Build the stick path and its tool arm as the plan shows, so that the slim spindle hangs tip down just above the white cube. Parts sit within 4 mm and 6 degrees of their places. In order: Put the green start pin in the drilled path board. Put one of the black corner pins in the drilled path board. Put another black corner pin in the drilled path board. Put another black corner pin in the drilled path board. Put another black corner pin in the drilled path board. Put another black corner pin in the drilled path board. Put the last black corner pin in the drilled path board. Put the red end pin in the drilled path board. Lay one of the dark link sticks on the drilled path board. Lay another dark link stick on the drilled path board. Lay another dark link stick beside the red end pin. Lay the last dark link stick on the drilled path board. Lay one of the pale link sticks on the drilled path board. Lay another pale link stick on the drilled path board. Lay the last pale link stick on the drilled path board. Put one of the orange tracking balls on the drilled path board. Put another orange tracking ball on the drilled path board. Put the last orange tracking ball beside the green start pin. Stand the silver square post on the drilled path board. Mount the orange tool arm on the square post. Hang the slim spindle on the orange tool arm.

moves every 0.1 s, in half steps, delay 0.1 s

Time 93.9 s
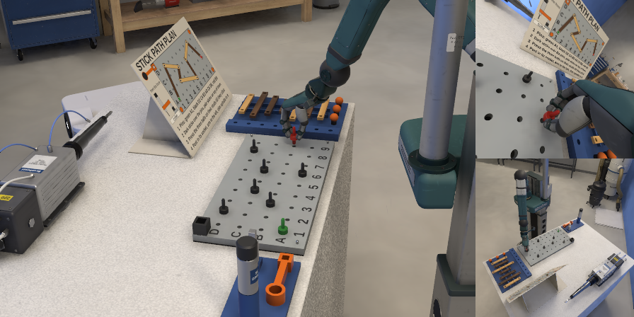C530 R534707645498600500431499572013t514532624i525560625m506560625e590579595

R500510500
R500508500
R500508500
R500508500
R500506500
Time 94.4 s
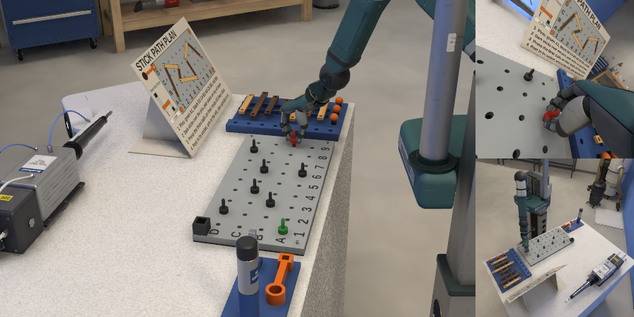C530 R534710645498600500431499572013t514532624i525560625m506560625e589580596

hold
hold
hold
R501508499t504524491i496486495
R501516499t503518494i497489496m499492497
R500514500t501506498i499496499m500497499
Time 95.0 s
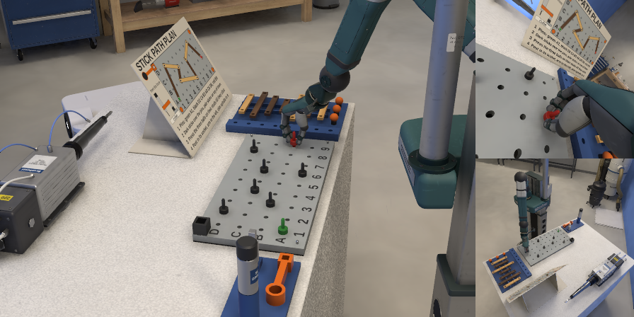C530 R534711645498600500431499572013t515532624i524560625m506560625e588581597

R500506500t500499500i501501500m500501500
Rt500497500i501503500m501503500
Rt500496500i501505500m500505500
Rt500495500i500506500m500507500
Rt500497500i499505500m500505500
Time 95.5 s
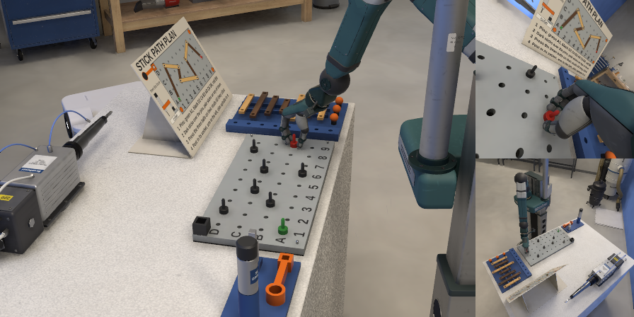C530 R534712645498600500431499572019t514529624i525563625m507563625e587583597

Rt501499500i499502500
R500498500
R500484500
R500466500
R500450500
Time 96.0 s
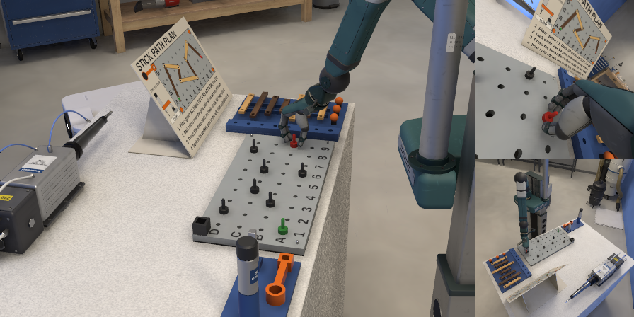C530 R534710645498600500431499572026t515526624i524567625m507568625e588582597

R501444499
R500450500
R500464500
R500482500
hold
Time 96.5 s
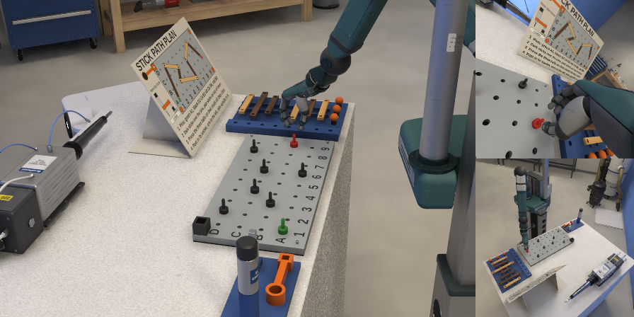C530 R534699645498600500431499572026t515526624i524567625m507568625e593574592

hold
B501500499
B504500489
B511500471
R502500504 B518499453
R503500506 B522499443
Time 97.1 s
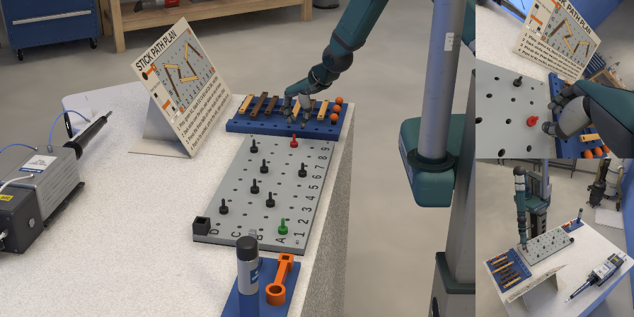C530 R536698648498600500432499574026t515526624i524567625m507568625e595573595

R503500503 B522499443
B519499452
B512500468
hold
R497500497
